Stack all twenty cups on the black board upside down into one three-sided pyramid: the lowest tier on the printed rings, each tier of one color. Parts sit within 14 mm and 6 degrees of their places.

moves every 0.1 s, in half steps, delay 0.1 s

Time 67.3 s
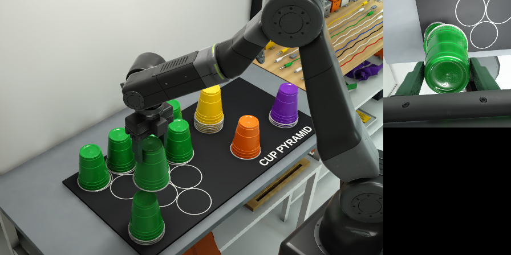C541 R479721485500600500571500570067e543605450

R551528591500500500497
R550538589
R550544587
R547552583502500500497
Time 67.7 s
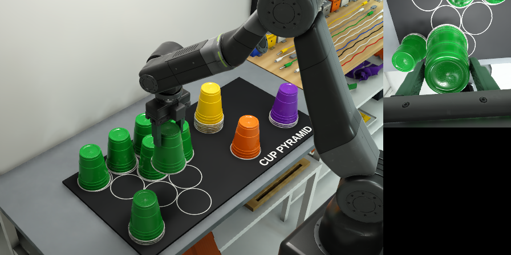C541 R489728505500600499571500570066e542608461

R543562578
R537574567
R532582556
R524586539
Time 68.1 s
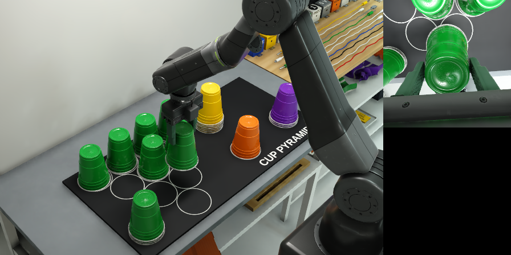C541 R497744520500600500571500570066e537616473

R516584525
R509570512
R505550505
R502524501
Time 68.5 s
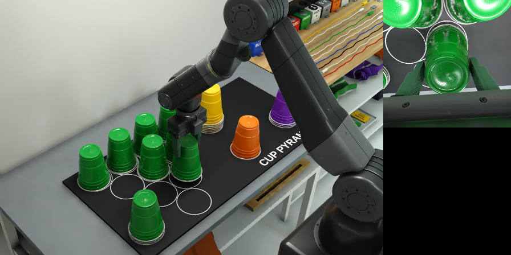C541 R499760524500600500571500570066e530625481

R502506500
hold
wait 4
R500498498
hold
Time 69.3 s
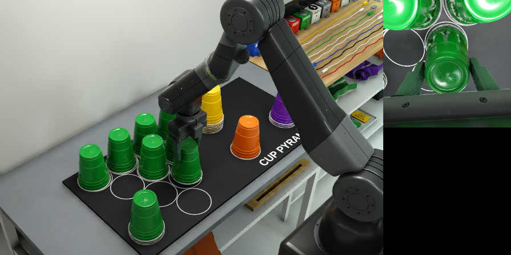C541 R499761524500600500571500570066e530625481

hold
hold
R501510498
R501520498
R502518500
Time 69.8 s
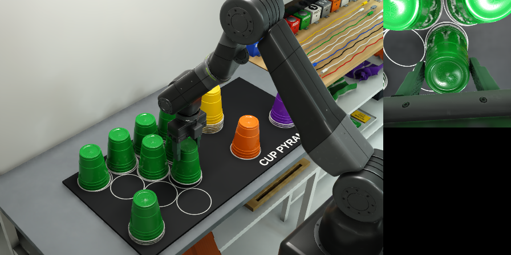C541 R499762523500600500571500570066e529627482

R502508500500500500520
hold
hold
hold
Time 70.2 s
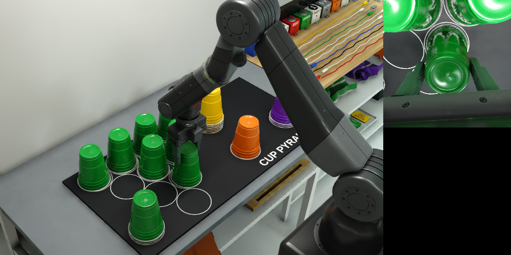C541 R499764523500600500571500570084e528628482

hold
hold
R502496500
R501478498
R499456494
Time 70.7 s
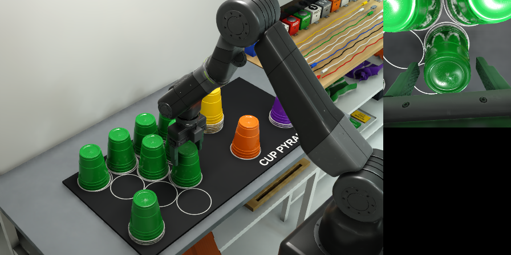C541 R499762523501600500571500570086e529626482

R492434485
R487422470500500500497
R476426450
R467442432
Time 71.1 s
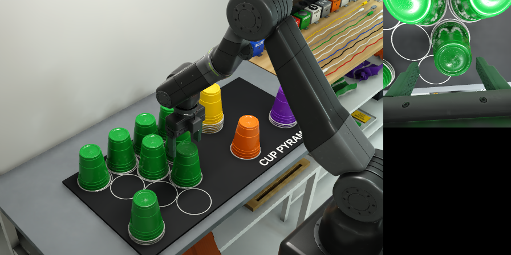C541 R497749519500600500571500570086e535617473

R458464418
R454484412498500500497
R454500410
R453508408
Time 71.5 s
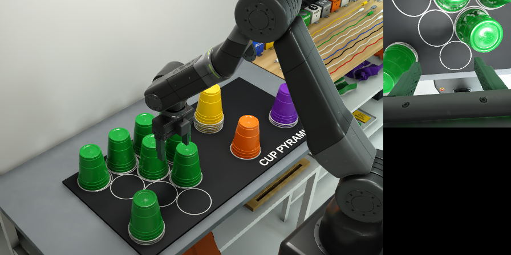C541 R487743501500600500571500570080e533614461

R455512408
R456512412
R460512421
R465510432
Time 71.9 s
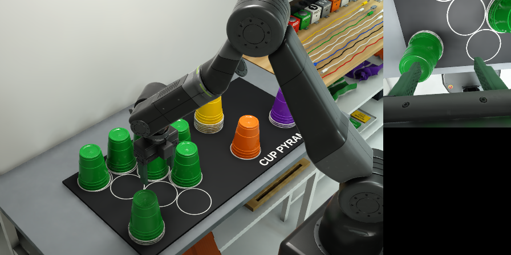C541 R477746482501600500572500570080e527616451

R475508448
R485504464
R494500483
hold
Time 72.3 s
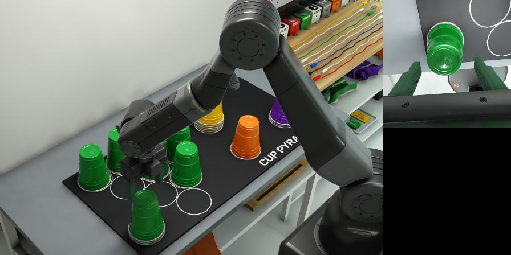C541 R472747472500600500572500570080e525617447

hold
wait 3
R504498501
hold
hold
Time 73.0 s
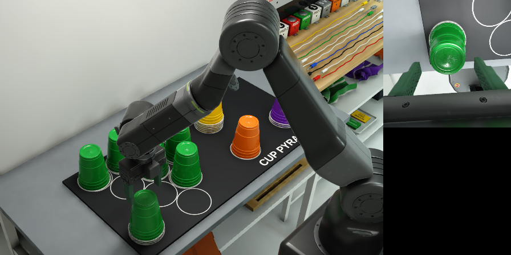C541 R472747472500600500571500570080e525617447

hold
R502528500500500500497
R502558500
R502564500
R502548501
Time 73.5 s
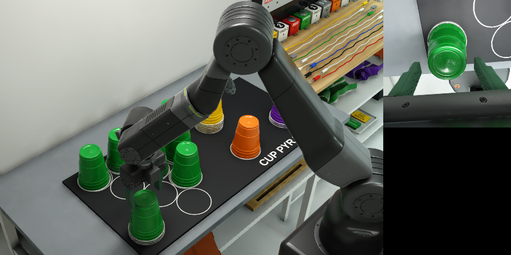C541 R472755472501600500571500570077e519622448

R502524501500500502497
hold
R502498500
R502498500500500500497
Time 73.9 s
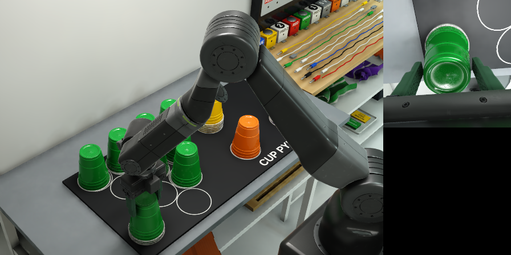C541 R472760472500600500571500570074e517624448

hold
R504498499500500500497
R504498499
R502494500500500500497
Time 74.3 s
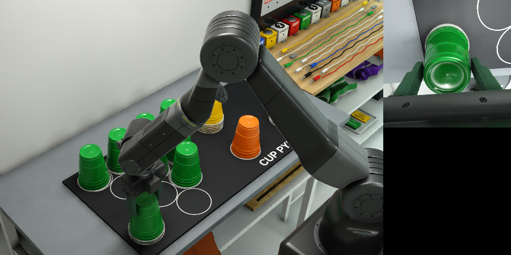C541 R472760472500600500571500570070e517624448

R502478500
R502456501500500502497
R504432501
R504414501500500500497
